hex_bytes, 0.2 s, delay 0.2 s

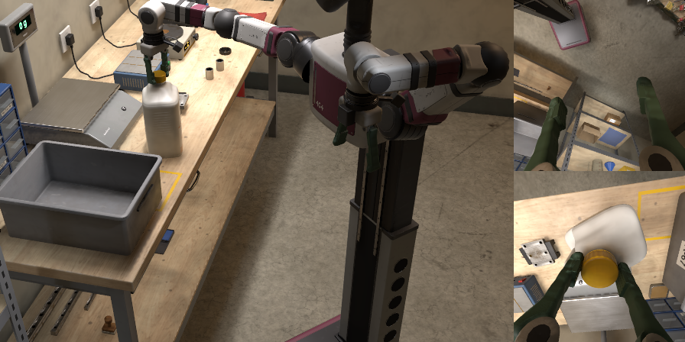R -325 1072 1999, 0 100 -1, -58 0 -82, 46. L 201 839 1220, 0 100 0, 52 0 -85, 100. Camera 1340, -1 59 81, 100 1 0

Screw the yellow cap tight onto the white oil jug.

8047FF8377EC804CE3A1C800800800800800800000
